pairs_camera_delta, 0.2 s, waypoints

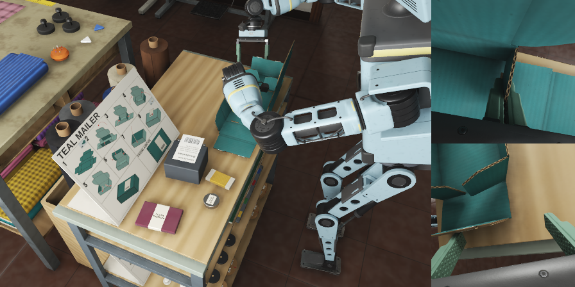R 155 -355 1648, 0 95 30, -92 -12 37, 109. L 140 -84 1449, 36 73 58, -38 69 -62, 2. Base. Camera 1895, 0 -66 -75

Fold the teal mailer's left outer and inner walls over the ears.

R: position x=+7 y=+2 z=+24 rotation rx=+1.3 ry=-4.2 rz=+3.7 | L: position x=+0 y=+2 z=+1 rotation rx=-0.5 ry=-0.4 rz=+0.1 grip=-2 | base forward=+0 left=+0 turn_left=+0.0
